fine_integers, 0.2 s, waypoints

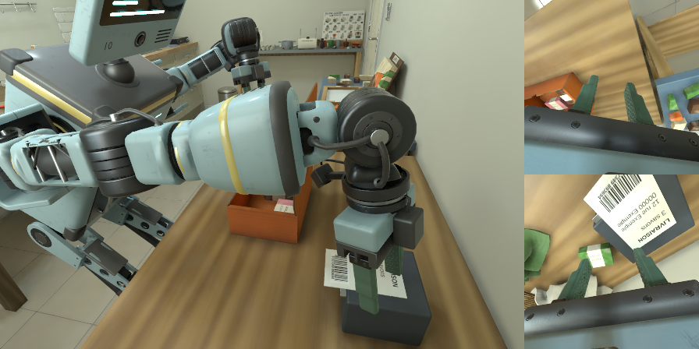R 741 -364 125, 19 -11 -98, 50 86 0, 63. L 442 218 171, 20 -16 -97, 62 79 0, 40. Base. Camera 660 -632 438, -21 83 -51, 97 22 -5
74112,-36361,12487,7633,28257,-844,6344,44167,21779,17061,9412,27321,-1280,3980,0,0,0

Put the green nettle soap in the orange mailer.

74214,-36535,12359,7642,28267,-825,6344,44288,21627,17015,9422,27336,-1264,3980,1801,-1322,-212
